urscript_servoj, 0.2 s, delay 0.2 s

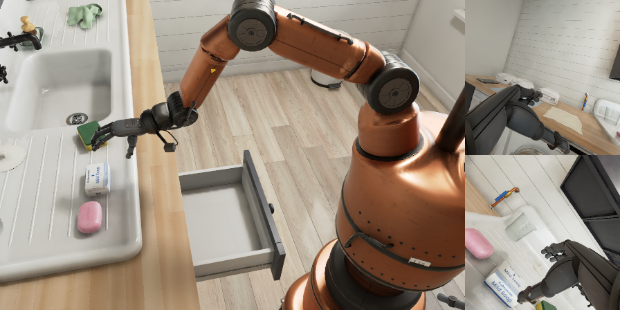R joints 54 44 -16 93 154 46 -167, 377 -715 1052, 38 -39 -84, 60 -58 54, 77, tips 13 -5 104, 18 84 105, 3 84 105, -11 85 102. L joints 21 48 -7 136 112 82 -129, 406 87 1128, 18 -95 -25, -95 -10 -29, 81, tips 13 10 103, 18 -89 104, 3 -89 105, -11 -90 102. Torso joints 292. Camera 822 -82 1769, -60 -36 -71, -54 84 2
servoj([0.9383, 0.7683, -0.2825, 1.6187, 2.6957, 0.8084, -2.9100]) # right
rq_move(11) # right
set_thumb([0.013, -0.005, 0.104]) # right
set_index([0.018, 0.084, 0.105]) # right
set_middle([0.003, 0.084, 0.105]) # right
set_ring([-0.011, 0.085, 0.102]) # right
servoj([0.3692, 0.8420, -0.1258, 2.3784, 1.9553, 1.4243, -2.2575]) # left
rq_move(0) # left
set_thumb([0.013, 0.010, 0.103]) # left
set_index([0.018, -0.089, 0.104]) # left
set_middle([0.003, -0.089, 0.105]) # left
set_ring([-0.011, -0.090, 0.102]) # left
set_torso([0.292])

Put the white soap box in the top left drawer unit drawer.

servoj([0.8809, 0.8299, -0.3516, 1.4026, 2.4575, 0.4695, -2.6047]) # right
rq_move(13) # right
set_thumb([0.013, -0.006, 0.104]) # right
set_middle([0.003, 0.085, 0.105]) # right
servoj([0.3691, 0.8421, -0.1258, 2.3795, 1.9553, 1.4248, -2.2589]) # left
